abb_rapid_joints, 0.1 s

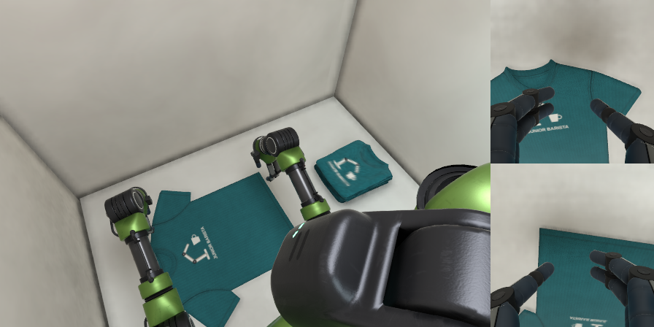R joints 2 14 97 11 -72 164, 611 -218 141, 0 0 -100, -97 -24 0, 45, tips 0 -32 145, 12 30 147, -12 30 147. L joints 1 14 96 10 -71 165, 614 208 141, 0 0 -100, 97 -25 0, 45, tips 0 32 145, 12 -31 147, -12 -31 147. Torso joints 695. Base. Camera 41 99 1107, 53 -23 -82, -44 -90 -4
T_ROB_R: MoveAbsJ [1.8,13.7,96.7,10.6,-71.5,164.4], vmax, fine, tool0;
T_ROB_R: g_MoveTo 45.3;
T_ROB_R: Set_thumb [0.0,-32.0,145.4];
T_ROB_R: Set_index [11.5,30.3,146.6];
T_ROB_R: Set_middle [-11.5,30.3,146.6];
T_ROB_L: MoveAbsJ [0.6,14.1,96.1,9.9,-71.2,165.3], vmax, fine, tool0;
T_ROB_L: g_MoveTo 45.5;
T_ROB_L: Set_thumb [0.0,31.8,145.2];
T_ROB_L: Set_index [11.5,-30.8,146.6];
T_ROB_L: Set_middle [-11.5,-30.8,146.6];
Set_torso [695.4];
Set_base [0.0,0.0,0.0];

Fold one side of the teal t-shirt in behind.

T_ROB_R: MoveAbsJ [1.9,13.5,96.3,10.7,-71.0,164.2], vmax, fine, tool0;
T_ROB_R: g_MoveTo 45.5;
T_ROB_R: Set_thumb [0.0,-32.5,145.2];
T_ROB_R: Set_index [11.5,30.7,146.7];
T_ROB_R: Set_middle [-11.5,30.7,146.7];
T_ROB_L: MoveAbsJ [0.6,14.0,95.8,10.0,-70.7,165.1], vmax, fine, tool0;
T_ROB_L: g_MoveTo 45.8;
T_ROB_L: Set_thumb [0.0,32.1,145.2];
T_ROB_L: Set_index [11.5,-30.9,146.5];
T_ROB_L: Set_middle [-11.5,-30.9,146.5];
Set_torso [670.3];
Set_base [0.0,0.1,0.0];
